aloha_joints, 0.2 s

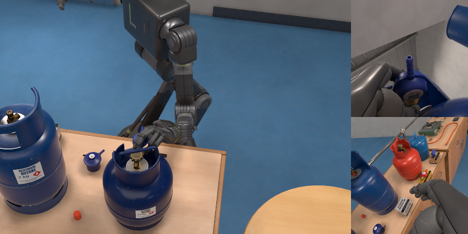R joints 115 31 -50 122 86 -104 141, 330 -25 504, 27 75 -60, 87 -46 -18, 96, tips 15 -12 123, 21 106 124, 4 106 125, -13 107 122, -28 104 102. L joints 8 19 50 110 92 -34 -75, 436 553 294, 95 29 -13, -18 16 -97, 24, tips 15 -28 124, 24 -66 125, 7 -68 126, -10 -43 56, -22 -42 51. Torso joints 384. Camera 948 1391 1621, -40 -51 -76, -80 59 3
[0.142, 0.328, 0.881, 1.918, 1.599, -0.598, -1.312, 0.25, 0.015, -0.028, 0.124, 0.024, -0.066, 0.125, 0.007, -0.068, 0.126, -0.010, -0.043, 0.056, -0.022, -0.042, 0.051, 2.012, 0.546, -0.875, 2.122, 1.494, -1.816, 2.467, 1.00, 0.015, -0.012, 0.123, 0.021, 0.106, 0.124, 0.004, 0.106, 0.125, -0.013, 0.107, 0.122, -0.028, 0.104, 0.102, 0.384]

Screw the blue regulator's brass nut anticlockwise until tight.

[0.124, 0.355, 0.875, 1.926, 1.559, -0.603, -1.273, 0.27, 0.015, -0.026, 0.124, 0.023, -0.067, 0.125, 0.007, -0.070, 0.126, -0.010, -0.043, 0.056, -0.021, -0.041, 0.051, 2.012, 0.545, -0.875, 2.122, 1.494, -1.816, 2.468, 1.00, 0.015, -0.012, 0.123, 0.021, 0.106, 0.124, 0.004, 0.106, 0.125, -0.013, 0.107, 0.122, -0.028, 0.104, 0.102, 0.384]
